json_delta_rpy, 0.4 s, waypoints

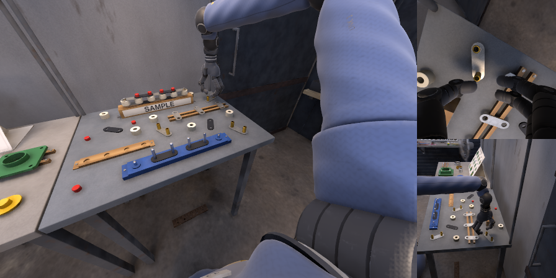R 865 -403 50, 0 1 -100, -90 -43 0, 34, tips 0 -29 159, 15 28 160, -15 28 160. Base. Camera 132 -42 384, 69 -33 -64, -43 -90 0

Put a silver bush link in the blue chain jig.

{"arm": {"position": {"x": 33.4, "y": -21.8, "z": -6.2}, "rotation": {"roll": -0.3, "pitch": -0.5, "yaw": 2.5}, "grip": 0.23, "thumb": {"thumb_x": 0.0, "thumb_y": -0.1, "thumb_z": 0.1}, "index": {"index_x": 0.0, "index_y": 0.5, "index_z": 0.7}, "middle": {"middle_x": 0.0, "middle_y": -0.4, "middle_z": 0.1}}, "base": {"forward": 0.1, "left": 0.1, "turn_left": 0.0}}
